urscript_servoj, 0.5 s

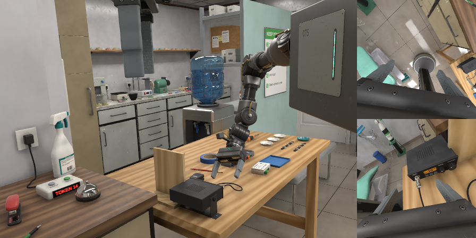R joints 48 81 -122 107 17 19 57, 297 -383 104, 40 70 -60, 74 -63 -23, 97. L joints 143 32 -130 102 -74 41 150, 496 302 535, 0 0 -100, 0 -100 0, 110. Torso joints 888. Base. Camera 445 682 535, 2 -98 -19, -100 -1 -5
servoj([0.8298, 1.4146, -2.1286, 1.8713, 0.2956, 0.3328, 0.9992]) # right
rq_move(29) # right
servoj([2.4989, 0.5531, -2.2682, 1.7839, -1.2970, 0.7118, 2.6233]) # left
rq_move(0) # left
set_torso([0.888])
set_base([0.000, 0.000, 0.0000])

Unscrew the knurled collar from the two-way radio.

servoj([0.7421, 1.1910, -2.0018, 1.4651, 0.2281, 0.8885, 1.6141]) # right
rq_move(180) # right
servoj([2.4994, 0.5535, -2.2680, 1.7847, -1.2971, 0.7118, 2.6237]) # left
set_base([0.000, 0.000, 0.0004])
